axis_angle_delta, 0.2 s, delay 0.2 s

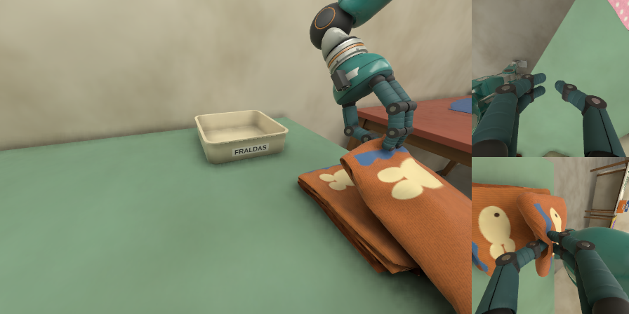R 169 -409 142, -66 30 -69, -62 28 73, 0, tips 0 -12 144, 12 3 146, -12 5 147. L 404 356 201, 0 0 -100, 100 7 0, 14, tips 0 16 146, 12 -15 147, -12 -15 147. Base. Head -46 31. Camera 171 -64 261, 60 -61 -52, -72 -70 0

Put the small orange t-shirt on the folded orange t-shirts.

right position: 2.5 -1.2 -2.0; rotation: -0.68 0.55 0.48 0.1; thumb: 0.0 1.8 -0.9; index: 0.0 -1.4 -0.8; middle: 0.0 -1.7 -0.9
left position: 0.0 0.0 0.0; gripper: 1.3; thumb: 0.0 0.0 0.0; index: 0.0 0.0 0.0; middle: 0.0 0.0 0.0
base: 0.0 0.0 0.0
head: 0.1 0.1
